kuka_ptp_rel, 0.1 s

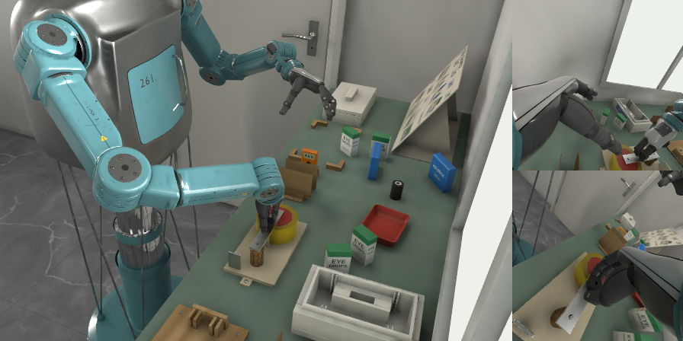R joints 57 27 -76 78 90 -59 -57, 442 -67 92, -1 -2 -100, -10 100 -2, 31, tips 15 23 125, 24 69 125, 6 70 125. L joints 4 33 -3 124 58 -52 45, 450 162 283, 15 -83 -53, -99 -12 -10, 96, tips 15 12 123, 21 -106 124, 4 -106 125. Torso joints 426. Base. Camera 759 -916 846, -32 77 -56, 92 39 2

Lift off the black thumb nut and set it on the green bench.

R: PTP_REL {A1 -2.08, A2 1.51, A3 1.30, A4 4.67, A5 -9.65, A6 1.95, A7 14.87}
R: GRIP(31.2)
L: PTP_REL {A1 0.10, A2 0.04, A3 0.06, A4 0.22, A5 -0.07, A6 -0.19, A7 0.24}
SET_torso({t1 -1.2})
